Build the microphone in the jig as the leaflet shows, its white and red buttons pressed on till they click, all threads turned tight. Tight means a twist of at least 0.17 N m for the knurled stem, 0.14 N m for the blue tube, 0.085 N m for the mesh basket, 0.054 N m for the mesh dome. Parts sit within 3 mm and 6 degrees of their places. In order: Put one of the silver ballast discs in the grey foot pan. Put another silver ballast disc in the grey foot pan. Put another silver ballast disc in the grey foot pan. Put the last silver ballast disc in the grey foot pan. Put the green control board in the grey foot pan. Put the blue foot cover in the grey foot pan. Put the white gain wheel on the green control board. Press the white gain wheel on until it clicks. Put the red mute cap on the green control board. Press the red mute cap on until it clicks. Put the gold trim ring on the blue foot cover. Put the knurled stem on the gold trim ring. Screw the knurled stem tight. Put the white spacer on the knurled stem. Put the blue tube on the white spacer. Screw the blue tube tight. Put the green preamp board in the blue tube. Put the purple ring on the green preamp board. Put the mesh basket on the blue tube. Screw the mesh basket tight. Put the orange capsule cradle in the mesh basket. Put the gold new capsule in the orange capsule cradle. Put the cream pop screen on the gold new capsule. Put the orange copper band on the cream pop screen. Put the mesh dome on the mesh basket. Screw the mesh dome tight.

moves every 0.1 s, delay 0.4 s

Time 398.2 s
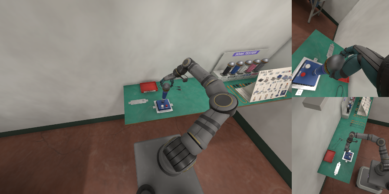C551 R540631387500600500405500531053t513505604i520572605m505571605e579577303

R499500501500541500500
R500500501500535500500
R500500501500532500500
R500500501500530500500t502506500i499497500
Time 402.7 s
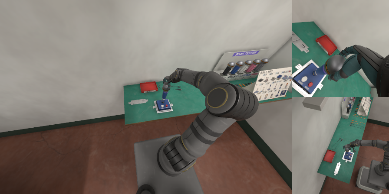C551 R540631387500600500465501594066t513500604i520578605m506578606e564556292

R500501499500447500500
R499501499499453500500
R499501499499463500500
R500500500500474500500
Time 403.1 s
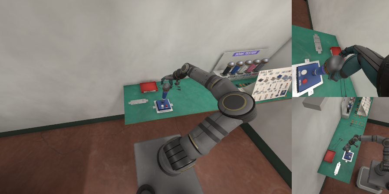C551 R540631387500600500416500554066t513500604i520578605m506578606e579575301

R500500500500485500500
hold
hold
hold
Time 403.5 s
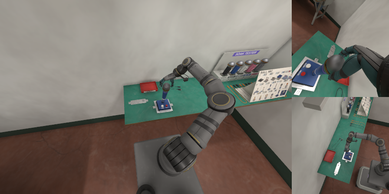C551 R540631386499600500400499500066t513500604i520578605m506578606e576585313

R500499499t500503500i500498500m500498500
R501499499500500499500t500505500i500495500m500495500
Rt500505500
R500500500500499500500t500505500i500495500m500495500
Rt500505500i500495500m500495500
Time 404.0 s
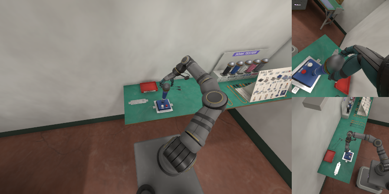C551 R540631387499600500400499491066t513500604i520578605m506578606e575585314

R500500500500500500500t500505500m500495500
R500500500500508500500t499501500i501500500m500499500
R500499500500517500500t500506500i500499500m500498499
R500499500500529500500i500498500
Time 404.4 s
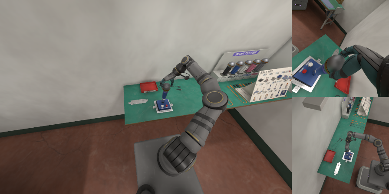C551 R540631386500600500400500490055t513505604i520573605m506573606e575585314

R500500500500539500500t500507500m500497499
R500500501500549500500i499497500e506467461
R500499501500555500500
R500499500500557500500
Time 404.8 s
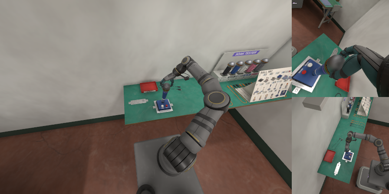C551 R540631386500600500400500504054t513505604i520572605m506572605e577582310

R500500500501555501500
R500501501501549501500
R500501501500542500500
R500500501500535500500
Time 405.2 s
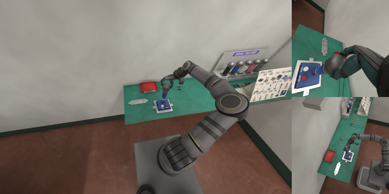C551 R540631387501600499422501562053t513506604i520572605m506572605e575567296

R500500501500531500500
R501500501500529500500
R500499501500530500500
R500499500500531500500
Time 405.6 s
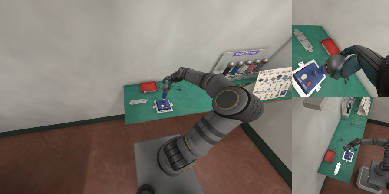C551 R540631387500600499472501596053t513506604i520572605m506572605e557553291

R500499500500534500500t502506500
R501499501500539500500
R501499501500544499500
R501500501500551499500
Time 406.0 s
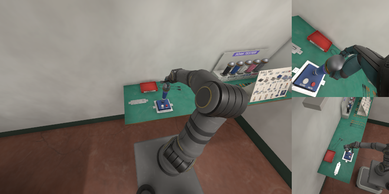C551 R540631387500600499510501600053t513506604i520572605m506572605e543549291

R501500501500557499500e493513531
R501500501500560499500
R501500500500560499500
R500500500500556500500
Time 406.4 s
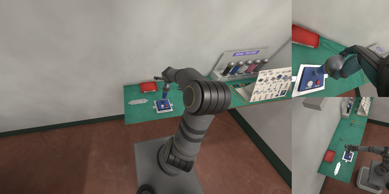C551 R540631386499600499557501582053t514506604i520572605m506572605e537550295

R500500499500549500500
R500500499499538500500t499506500
R500500499499527500500
R501500500499515500500
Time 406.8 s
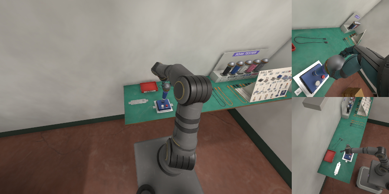C551 R541631386500600500598500521053t514506604i520572605m506572605e534558309

hold
hold
R500500499500500500500
hold
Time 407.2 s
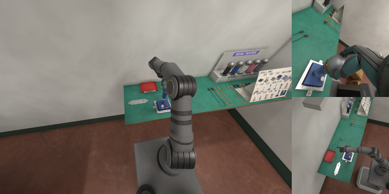C551 R541631386500600500597500475053t513506604i520572605m506572605e532565316

hold
R501500500t500505500i500498500
R501500500500498500500t500502500i500499500m500499500
R501500500500493500500t500499500i500501500m500501500
R500500500500485500500t500499500i500502500m500502500
R500500500500473500500t500498500i500503500m500502500e507484482
R500499501500463500500t500498500i500503500m500503500
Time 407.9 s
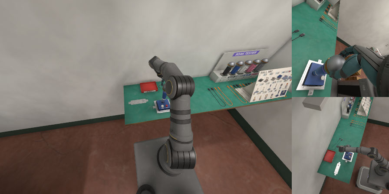C551 R541631386500600500596500472053t513506604i520572605m506572605e532565317

R501499501500453500500t500495500i500505500m500505500
R500499500500446500500t500496500
R500500500500441501500
R500499500500441501500
